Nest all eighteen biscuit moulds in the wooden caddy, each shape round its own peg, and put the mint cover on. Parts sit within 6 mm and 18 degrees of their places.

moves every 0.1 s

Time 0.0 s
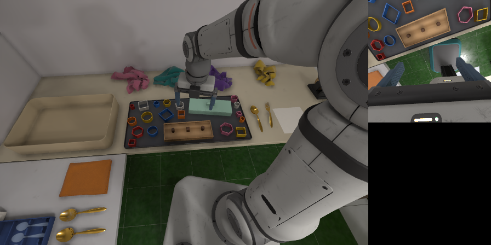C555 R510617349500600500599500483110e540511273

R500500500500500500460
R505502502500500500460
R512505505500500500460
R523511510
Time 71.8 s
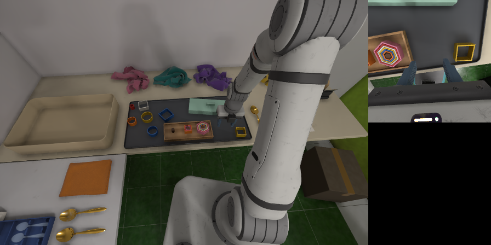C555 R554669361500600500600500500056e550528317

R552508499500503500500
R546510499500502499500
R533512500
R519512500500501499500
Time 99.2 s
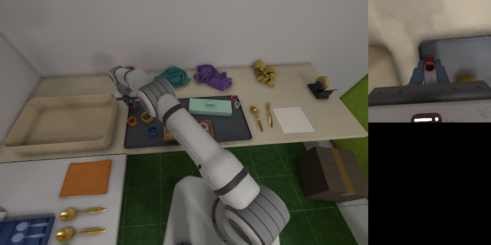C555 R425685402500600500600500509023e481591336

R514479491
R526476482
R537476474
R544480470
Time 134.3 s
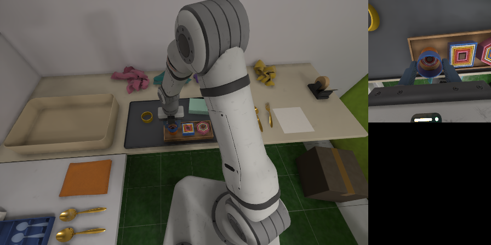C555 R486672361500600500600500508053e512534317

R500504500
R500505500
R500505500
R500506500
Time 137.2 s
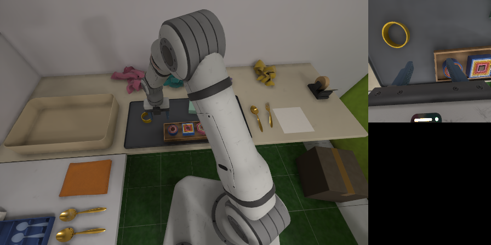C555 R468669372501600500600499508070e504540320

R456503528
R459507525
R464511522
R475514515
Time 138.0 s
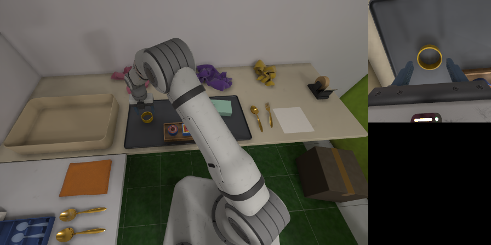C555 R449676384500600500600500509070e493556327

hold
hold
R500505500
R500510500
R499516500
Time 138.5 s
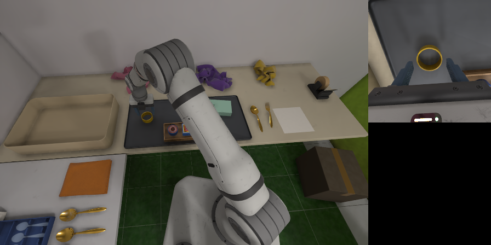C555 R449678384500600500600500509070e492557328

R499518500
R500517500
R500512500
R501506500
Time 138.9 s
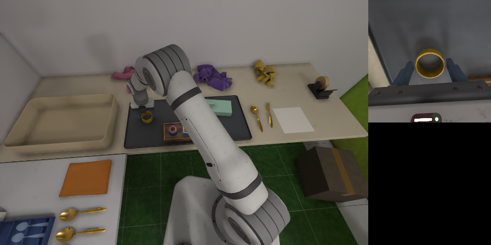C555 R449685384500600500600500509070e491561330

hold
R500500500
R500500500500499500480
hold
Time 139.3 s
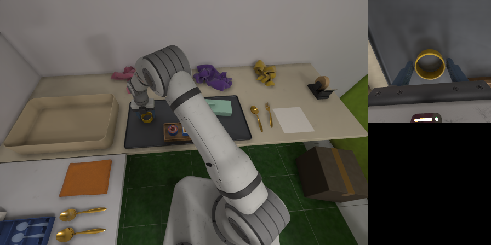C555 R449685384500600500600500509069e491562330

hold
hold
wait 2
R500498499
R502491498
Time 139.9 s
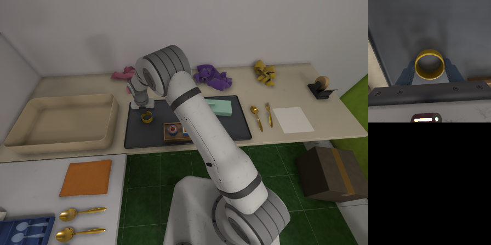C555 R449685384500600500600500509060e491562330

R505483496
R515475491
R525472484
R535475478
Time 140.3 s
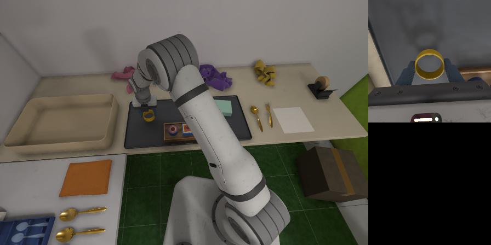C555 R453678381500600500600500509060e496552326

R541481474
R544488472
R545493472
R543498473
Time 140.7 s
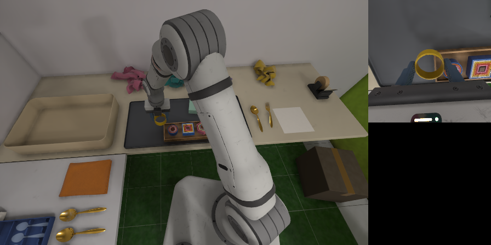C555 R473670369499600500600501509060e506538319

R539501475
R529504481
R518506488
R509505495
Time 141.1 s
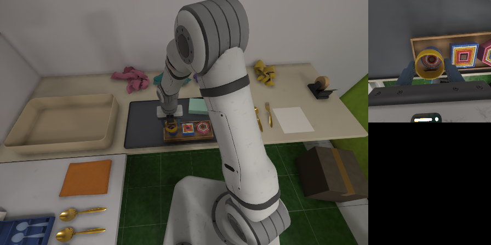C555 R485671361500600500600500509060e512534317

hold
hold
hold
hold
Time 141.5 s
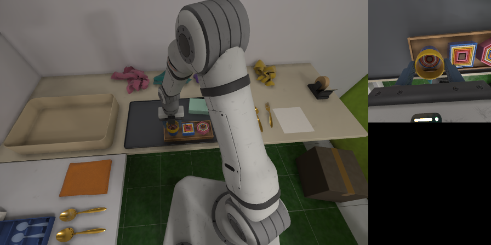C555 R486672361500600500600500509060e512534317

R500502500
R500504500
R500505501
R500505501
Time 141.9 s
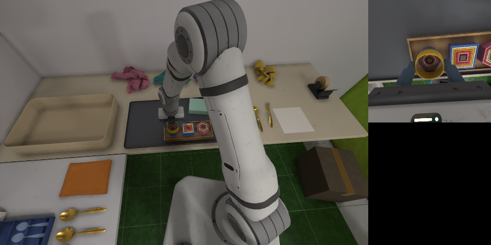C555 R486673361500600500600500509060e511535318

R500505500
R500505500
R500506500
R500506500
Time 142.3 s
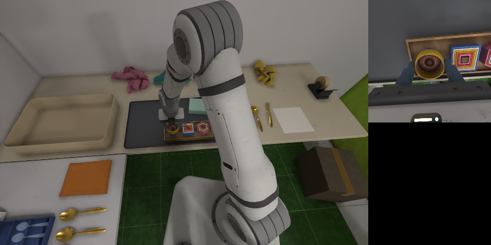C555 R486676361500600500600500509060e511536319

R500506499
R500505499
R500505500
R500506500
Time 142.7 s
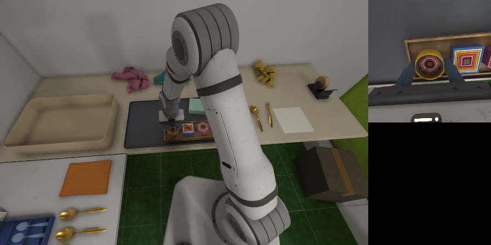C555 R486678361500600500600500509060e510538321

R500506500
R500506500
R500505500
R500505500
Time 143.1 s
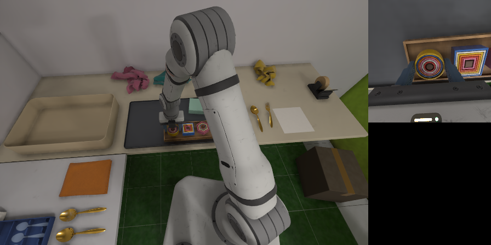C555 R486681361500600500600500509060e509539322

R500503500
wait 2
R500500500500500500510
R500498500500500500507
R500491500
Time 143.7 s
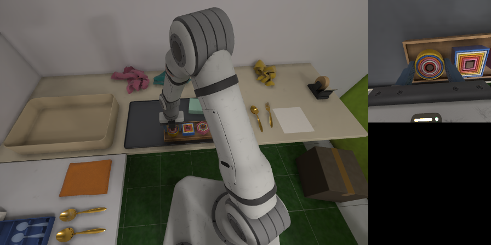C555 R486682361500600500600500509060e509540322

R500483500
R501478500
R504478502500500500496
R513481510500501500500
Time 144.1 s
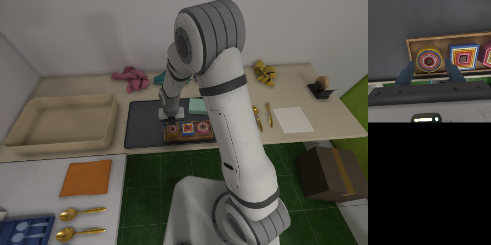C555 R487673361500600500600500509063e512535318

R523485518500502500500
R533489526500503500500
R539492530500504500500
R541494533500505500500
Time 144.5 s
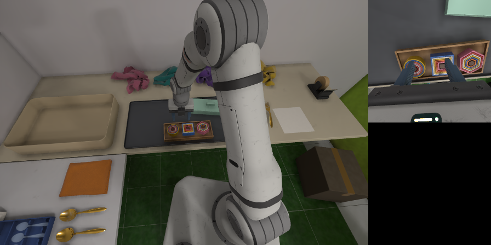C555 R499668371499600500600501505063e520533320

R542496533500504499500
R542497533500504499500
R542498532500504500500
R542500533501504500500
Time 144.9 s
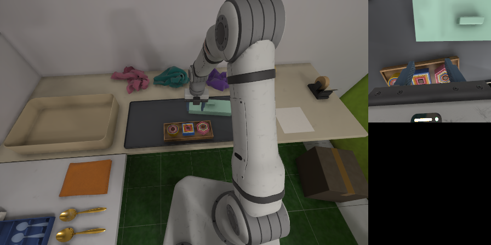C555 R517667385499600499600501499063e530536326

R541501533501504499500
R539503531500504499500
R536504527500503500500
R527505520500502500500
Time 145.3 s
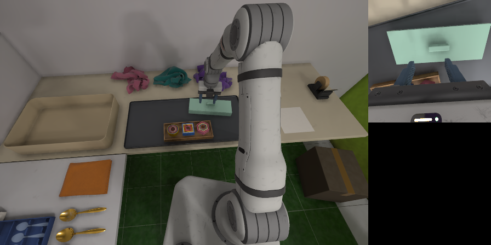C555 R534668398499600499600501494063e539542333

R517505513501502499500
R507504506
hold
R500500500500500500500
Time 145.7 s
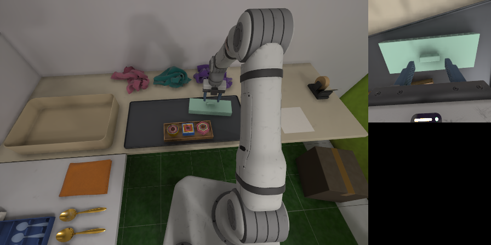C555 R538670402500600500600500492063e541544336

hold
R500501500
R500505501
R500510501
R500515501
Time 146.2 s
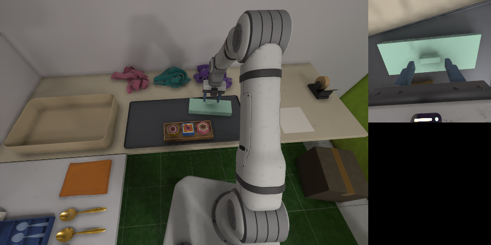C555 R538671402500600500600500492063e541545337

R500518501
R500516500
R500512500
R500506500
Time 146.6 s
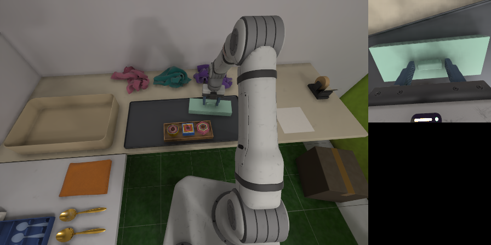C555 R538678402500600500600500492063e541549340

hold
hold
R500500500500499500476
hold
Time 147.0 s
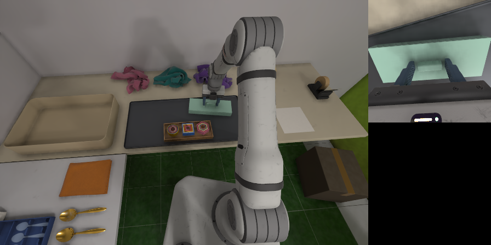C555 R538679402500600500600500493059e541550340

hold
hold
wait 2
R500498499
R499492498
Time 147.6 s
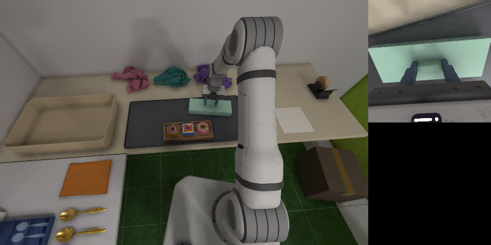C555 R538679402500600500600500493049e541550340

R496484495
R489477487500499500500
R482473478500498500500
R476475470500496500500
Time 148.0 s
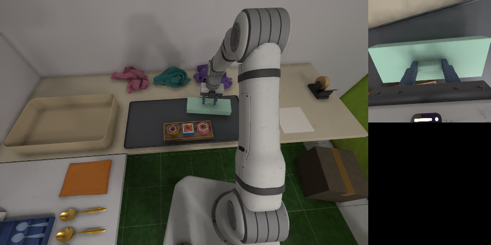C555 R534671397500600500600500494049e539542334

R472481465499496500500
R470487462499496500500
R468491461500495500500
R468494460500495500500
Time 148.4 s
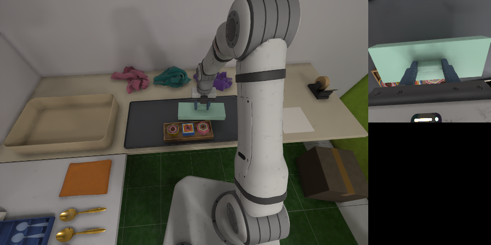C555 R521665382500600500600500501049e532533323

R468496461499495501500
R470499464499496501500
R474502467500496500500
R481505475500497500500
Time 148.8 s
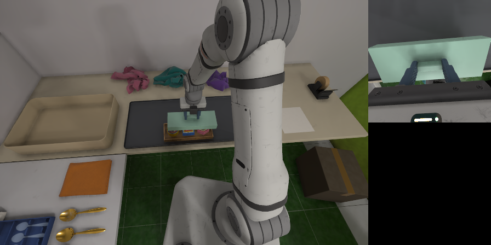C555 R509664366500600500600500507049e526528315

R488506485
R494504494
R498501498
hold
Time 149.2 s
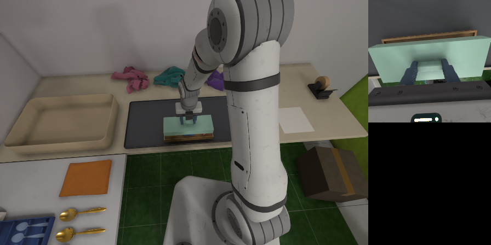C555 R506666362500600500600500508049e524528314

hold
hold
R500501500499500500500
R500503500499500499500
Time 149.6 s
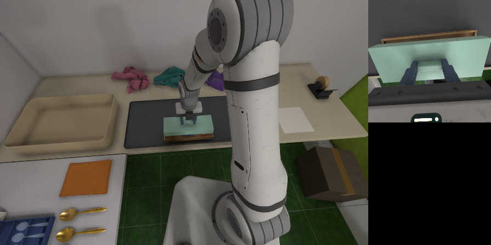C555 R506666362500600499600500508049e524528315

R500505501498500499500
R500505501
R500504501499499499500
R500504500499499499500
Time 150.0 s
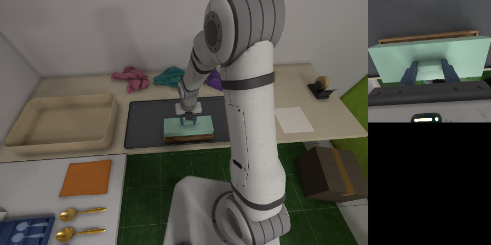C555 R506668363502600497600498509049e523530317

R500504500498500499500
R501505500498500499500
R501505500498500499500
R500504500
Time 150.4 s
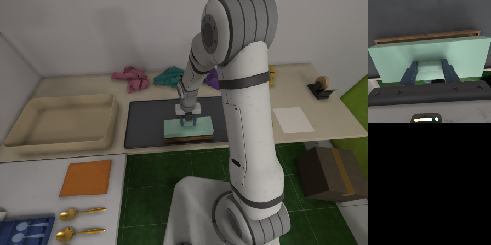C555 R506671362503600494600497509049e522532319

R500504501
R500505501
R499504501
R497502502
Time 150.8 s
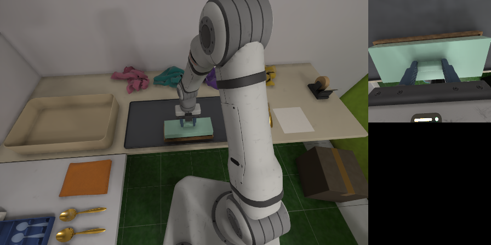C555 R506673363503600494600497509049e521533321

R498502501501500501500
R500504499503500501500
R501505498504500502500
R501504498504500502500
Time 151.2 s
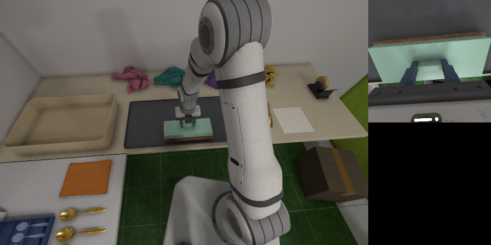C555 R506674363501600498600499509049e521534321

R501504498503500502500
R501502499
hold
hold
R500500500500500500515
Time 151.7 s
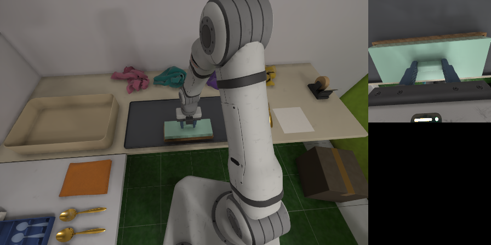C555 R506675362500600500600500509049e522534321

R500498500
R500491500
R500482500
R500469499
